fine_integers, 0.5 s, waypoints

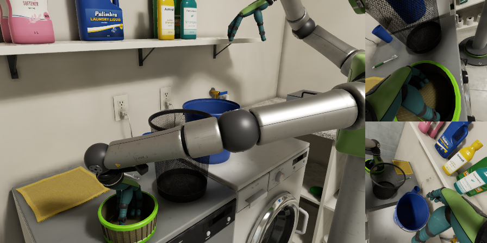R 462 0 519, 0 0 -100, 89 45 0, 96, tips 15 -12 123, 21 106 124, 4 106 125, -13 107 122, -28 104 102. L 560 547 44, -18 17 -97, -29 93 22, 68, tips 15 8 124, 21 -77 125, 4 -74 125, -11 -44 112, -20 -39 94. Camera 102 969 544, 52 -78 -33, -83 -56 0
46173,-13,51882,16443,26767,3,9600,1492,-1201,12307,2112,10563,12425,394,10631,12533,-1256,10666,12163,-2816,10434,10224,56023,54688,4354,4614,-29427,-3006,6849,1499,785,12401,2096,-7748,12518,415,-7381,12507,-1107,-4355,11244,-1983,-3900,9397

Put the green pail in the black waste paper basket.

46166,-45,51893,16445,26768,11,9600,1492,-1201,12307,2112,10562,12425,393,10631,12533,-1256,10666,12164,-2816,10434,10224,56015,54716,4322,4591,-29469,-3032,9600,1722,3269,11265,2096,-9148,12518,423,-9382,12534,-1105,-4340,11233,-1974,-3890,9386
